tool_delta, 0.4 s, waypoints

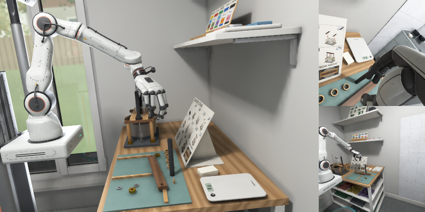R -38 282 1106, -2 100 -1, 63 0 -77, 38, tips 21 37 176, 34 96 178, 9 96 178, -14 57 94, -30 55 84. Base. Camera 554, -2 21 98, 100 8 0

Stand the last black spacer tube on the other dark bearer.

R473622568500503518499t500500501m501500501r500500500l501500500 B500500500
